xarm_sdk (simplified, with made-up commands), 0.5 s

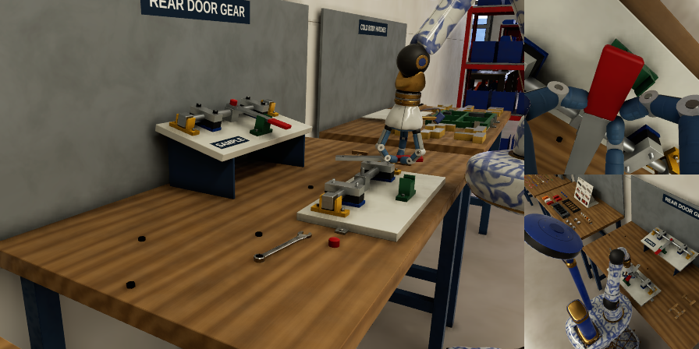R 372 192 104, 7 -5 -100, -15 99 -6, 24, tips 0 -31 133, 13 10 129, -9 10 131. Base. Camera 87 1317 376, 50 -82 -26, -85 -52 0
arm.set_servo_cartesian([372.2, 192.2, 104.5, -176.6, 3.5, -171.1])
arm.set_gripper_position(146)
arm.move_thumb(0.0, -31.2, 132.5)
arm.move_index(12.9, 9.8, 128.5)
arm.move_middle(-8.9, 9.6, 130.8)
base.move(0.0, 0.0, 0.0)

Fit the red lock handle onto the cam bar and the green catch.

arm.set_servo_cartesian([324.7, 239.4, 96.9, -176.9, 5.2, -188.2])
arm.set_gripper_position(56)
arm.move_thumb(0.0, -7.5, 116.9)
arm.move_index(14.4, -5.2, 124.6)
arm.move_middle(-3.9, -9.5, 118.7)
